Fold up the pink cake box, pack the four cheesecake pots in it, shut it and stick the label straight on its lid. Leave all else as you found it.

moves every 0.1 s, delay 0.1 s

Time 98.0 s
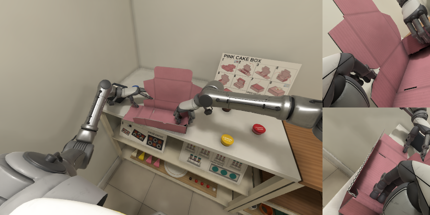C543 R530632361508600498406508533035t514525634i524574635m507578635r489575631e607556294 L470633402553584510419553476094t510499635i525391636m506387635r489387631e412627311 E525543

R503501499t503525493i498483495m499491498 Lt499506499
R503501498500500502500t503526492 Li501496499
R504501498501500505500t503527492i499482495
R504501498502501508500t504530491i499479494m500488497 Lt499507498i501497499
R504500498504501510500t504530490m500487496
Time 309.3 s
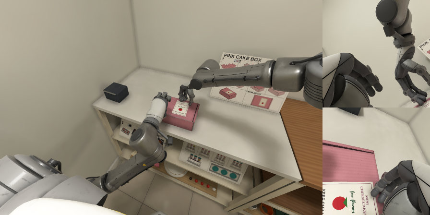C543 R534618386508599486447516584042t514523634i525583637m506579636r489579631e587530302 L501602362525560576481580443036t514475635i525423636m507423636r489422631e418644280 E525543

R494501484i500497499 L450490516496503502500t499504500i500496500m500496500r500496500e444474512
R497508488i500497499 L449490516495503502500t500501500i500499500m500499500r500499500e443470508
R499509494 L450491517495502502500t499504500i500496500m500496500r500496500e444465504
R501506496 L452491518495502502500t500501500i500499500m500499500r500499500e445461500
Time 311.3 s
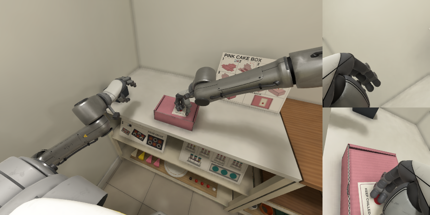C543 R527619369509599486448517583039t514523634i525578635m506578635r489579631e590521299 L460595377528571565472571435058t512486635i525412636m507412636r489411631e376615280 E525543

R499497494 L500499499
R498494492i500501500m501502500
R497493489
R497498488
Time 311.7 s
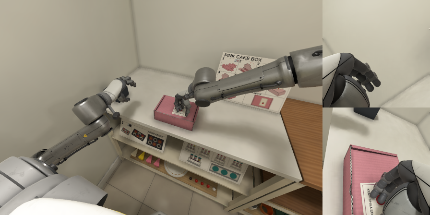C543 R526618366509599486448517583040t514523634i525578635m507579635r489579631e590519298 L460595377528571565472571435058t512486635i525412636m507412636r489411631e375615280 E525543

R498505491m500499500
R499509495
R499506497
R502497497
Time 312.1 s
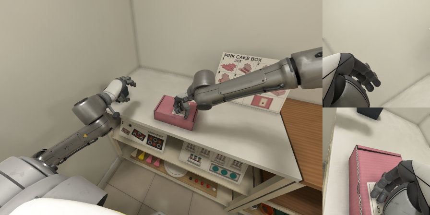C543 R525620364509599486448517583039t514523634i525577635m507578635r489579631e591520298 L460595377528571565472571435058t512486635i525412636m507412636r489411631e375615280 E525543

R505487496m500502501e500488496
R511474494t500498500i500503500m500503500r500502500
R519464490i500502500
R529464486501500501500t500497500i500503500m500503500r500503500
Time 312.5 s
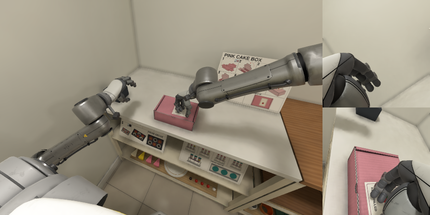C544 R528613362509599486447517583042t514522634i525580635m507580635r489580631e594512293 L460595377528571565472571435058t512486635i525412636m507412636r489411631e376615280 E525543

R538470483503500502500t499496500i500503500m500503500r500504500e533480472
R545477482504500503500e539486468
R549482481505500504500t499495500i500504500m500504500r500505500e542492464
R550485480505500504500t500498500i500502500m500502500r500502500
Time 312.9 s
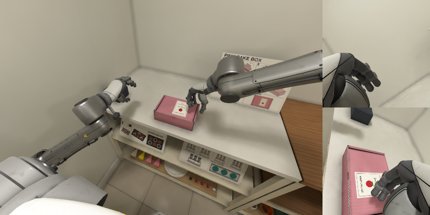C543 R544601356506599491447511584049t513518634i525583635m507583635r489584631e611506279 L460595377528571565472571435058t512486635i525412636m507412636r489411631e375615280 E525543

R549486479505500504500t499496500i500505500m500505500r500504500
R544488482504501503500r500503500
R533491486503500502500
R520494491502500501500e510497484
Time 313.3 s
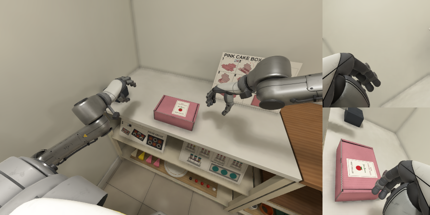C543 R562596350501600498447502585058t513514634i525588635m507588635r489588631e623506266 L460595377528571565472571435058t512486635i525412636m507412636r489411631e375615280 E525543

R508497496
hold
hold
hold
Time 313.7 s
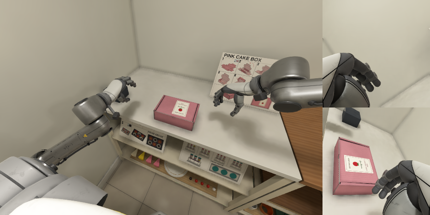C543 R567595348500600500447500585060t512513634i525589635m507589635r489589631e626505262 L460595377528571565472571435058t512486635i525412636m507412636r489411631e375615280 E525543

hold
hold
R501500498 L500498497
hold
hold
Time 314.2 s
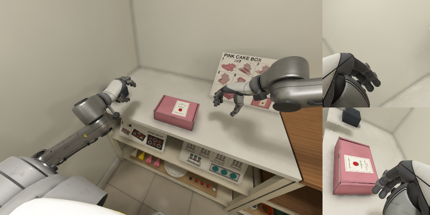C543 R567595348500600500447500585060t512513634i525589635m507589635r489589631e626505262 L460595377528571565472571435058t512486635i525412636m507412636r489411631e375615280 E525543

hold
hold
hold
hold
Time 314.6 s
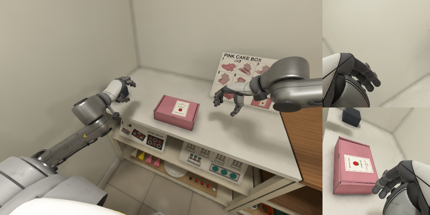C543 R567595348500600500447500585060t512513634i525589635m507589635r489589631e626505262 L460595377528571565472571435058t512486635i525412636m507412636r489411631e375615280 E525543

hold
hold
hold
hold
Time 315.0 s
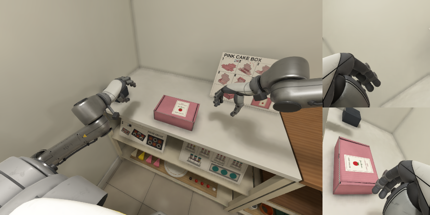C543 R567595348500600500447500585060t512513634i525589635m507589635r489589631e626505262 L460595377528571565472571435058t512486635i525412636m507412636r489411631e375615280 E525543

done
